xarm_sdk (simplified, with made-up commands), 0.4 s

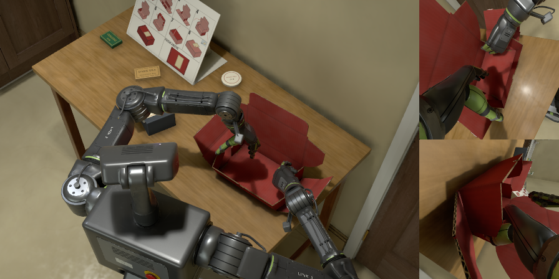R 472 -264 52, 79 -23 -58, 19 97 -12, 0, tips 18 41 123, 18 54 126, 7 52 124, -11 44 111, -27 70 110. L 415 -80 161, -22 30 -93, -55 75 37, 96, tips 15 12 123, 21 -106 124, 4 -106 125, -12 -107 121, -28 -105 102. Base. Camera -481 -414 1497, 54 26 -80, 41 -91 -1
right.set_servo_cartesian([472.1, -264.4, 51.7, -168.4, 54.0, 178.2])
right.set_gripper_position(0)
right.move_thumb(17.8, 41.0, 123.1)
right.move_index(18.2, 53.7, 126.0)
right.move_middle(7.4, 52.5, 124.1)
right.move_ring(-11.2, 43.7, 110.9)
right.move_little(-27.4, 70.1, 109.7)
left.set_servo_cartesian([414.5, -79.9, 161.4, 158.0, 0.0, -143.7])
left.set_gripper_position(850)
left.move_thumb(14.9, 12.0, 122.7)
left.move_index(21.2, -105.9, 124.2)
left.move_middle(3.8, -106.2, 125.0)
left.move_ring(-12.3, -106.6, 121.5)
left.move_little(-28.4, -104.6, 102.1)
base.move(0.0, 0.0, 0.0)

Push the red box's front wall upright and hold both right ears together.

right.set_servo_cartesian([472.7, -265.8, 40.8, -168.2, 52.5, 178.2])
right.move_thumb(17.7, 54.1, 117.9)
right.move_index(18.9, 42.5, 121.8)
right.move_middle(6.4, 45.8, 120.8)
right.move_ring(-14.1, 58.8, 119.9)
right.move_little(-27.2, 70.1, 109.7)
left.set_servo_cartesian([397.3, -102.2, 124.5, 157.5, 0.5, -126.8])
left.move_thumb(15.0, 12.0, 122.7)
left.move_index(21.2, -106.3, 123.9)
left.move_middle(3.9, -106.8, 125.0)
left.move_ring(-12.5, -106.3, 121.4)
left.move_little(-28.4, -104.7, 102.2)
